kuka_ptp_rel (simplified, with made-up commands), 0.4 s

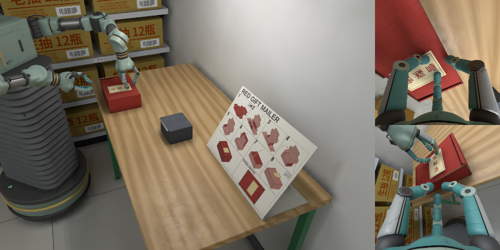R joints 93 40 -105 122 -149 31 33, 504 20 145, 41 77 -49, -4 -52 -85, 20, tips 0 -17 146, 16 9 147, -16 9 147. L joints 96 26 -99 70 -121 103 57, 622 195 96, 7 7 -100, 71 70 10, 38, tips 0 27 146, 23 -13 147, -24 -14 147. Torso joints 310. Base. Camera 1417 -1009 828, -29 76 -58, 93 36 0

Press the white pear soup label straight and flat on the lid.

R: PTP_REL {A1 1.62, A2 1.15, A3 -0.68, A4 0.50, A5 1.99, A6 -0.97, A7 -0.74}
R: GRIP(36.2)
R: SET_thumb({thumb_x 0.0, thumb_y -6.9, thumb_z 0.0})
R: SET_index({index_x 4.9, index_y 3.2, index_z -0.3})
R: SET_middle({middle_x -4.7, middle_y 3.2, middle_z 0.2})
L: PTP_REL {A1 1.54, A2 0.52, A3 0.77, A4 2.82, A5 0.18, A6 2.68, A7 5.93}
L: GRIP(48.2)
L: SET_index({index_x 1.6, index_y -1.0, index_z -0.4})
L: SET_middle({middle_x -2.4, middle_y -0.1, middle_z -0.1})
